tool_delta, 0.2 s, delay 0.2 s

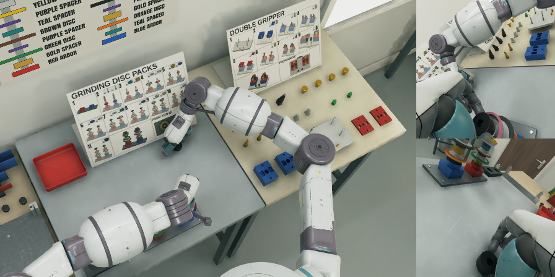R 69 1673 880, -1 100 0, -64 -1 -77, 28, tips 24 24 133, 24 92 135, 8 54 92. L 98 1527 606, -1 100 0, -22 -1 -97, 15, tips 25 -32 133, 26 -83 135, 9 -53 80. Base. Camera 1676, 10 87 48, 99 -11 0

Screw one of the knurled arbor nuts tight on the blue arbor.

R500500501500500500499m500500500 L501497499502501570486t502483494i503518492m500498498 B500500500
